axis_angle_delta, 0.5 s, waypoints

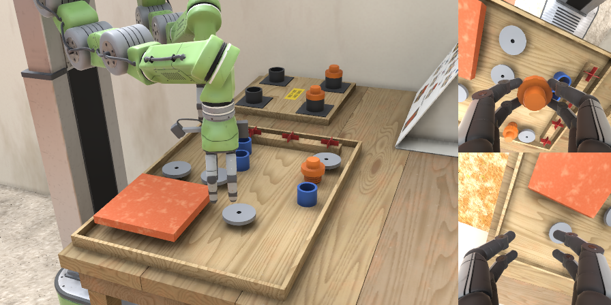R 615 -454 956, 0 0 -100, -42 91 0, 61, tips 19 -39 147, 18 38 147, -18 39 147, -18 -39 147. L 437 -141 954, 0 0 -100, -35 93 0, 40, tips 19 28 146, 18 -28 146, -18 -28 146, -18 28 146. Base. Camera 1041 -1303 1515, -39 80 -46, 91 41 -5

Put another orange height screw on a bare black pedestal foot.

right position: 0.7 -0.3 0.0; rotation: -0.01 -0.04 1.00 15.3; gripper: 6.2; thumb: 0.0 0.0 0.0; index: 0.0 0.1 0.0; middle: 0.0 0.0 0.0; ring: 0.0 0.0 0.0
left position: 0.0 0.0 0.0; gripper: 2.5; thumb: 0.0 -2.2 -0.8; index: 0.0 3.1 -1.2; middle: 0.0 3.1 -1.2; ring: 0.0 -3.1 -1.2
base: 0.0 0.0 0.0
